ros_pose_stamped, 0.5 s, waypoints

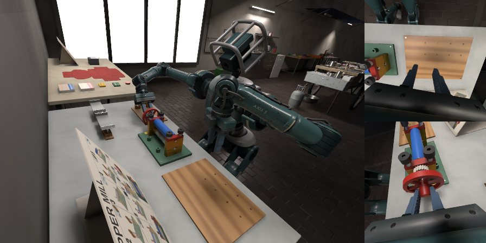R 425 -189 83, 1 72 -70, 100 0 0, 25. L 387 265 174, -1 0 -100, 20 98 0, 38. Base. Camera 790 593 522, -53 -70 -48, -82 56 11
right_pose: {position: {x: 0.4254, y: -0.1891, z: 0.0831}, orientation: {x: -0.653, y: -0.650, z: -0.276, w: 0.273}}
right_gripper: {position: 0.0247}
left_pose: {position: {x: 0.3873, y: 0.2652, z: 0.1738}, orientation: {x: -0.103, y: -0.995, z: -0.002, w: 0.005}}
left_gripper: {position: 0.0379}
base: {forward: 0.0000, left: 0.0000, turn_left: 0.000}

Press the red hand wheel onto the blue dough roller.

right_pose: {position: {x: 0.4256, y: -0.1791, z: 0.0841}, orientation: {x: -0.648, y: -0.646, z: -0.287, w: 0.284}}
right_gripper: {position: 0.0000}
left_pose: {position: {x: 0.3874, y: 0.2655, z: 0.1736}, orientation: {x: -0.103, y: -0.995, z: -0.002, w: 0.005}}
base: {forward: 0.0000, left: 0.0002, turn_left: 0.000}
